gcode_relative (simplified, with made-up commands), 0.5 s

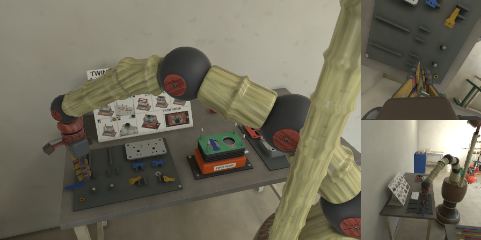R 444 637 855, 0 0 -100, -85 -52 0, 4. Base. Camera -275 417 1582, 80 -12 -59, -15 -99 0

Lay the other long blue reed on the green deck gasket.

G91 G1 X-2.1 Y20.5 Z-3.5 A0.0 B0.2 C42.7 S25.0
